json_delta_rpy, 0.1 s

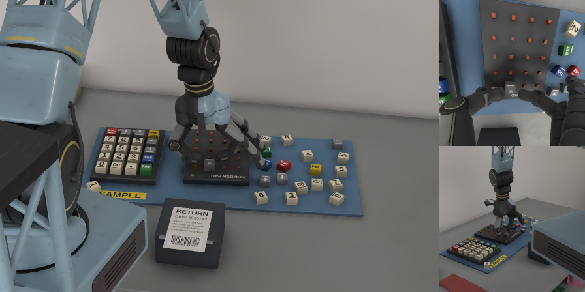R 642 -8 52, 5 -13 -99, 38 -91 14, 23, tips 0 -25 158, 30 110 168, 0 21 160, -30 110 168. Camera -520 -524 998, 75 32 -58, 41 -91 3

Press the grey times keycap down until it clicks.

{"arm": {"position": {"x": 2.7, "y": -6.1, "z": 0.6}, "rotation": {"roll": 0.7, "pitch": 0.2, "yaw": 0.0}, "grip": 0.16}}
